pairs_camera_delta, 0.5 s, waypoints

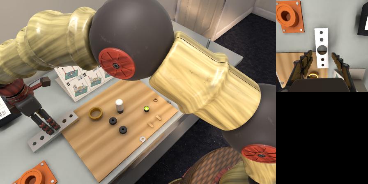R -335 107 703, 8 57 82, -69 -56 46, 74. Camera 700, -1 -62 -78

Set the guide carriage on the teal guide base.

position x=+0 y=+33 z=+41 rotation rx=-0.2 ry=-0.6 rz=+0.4
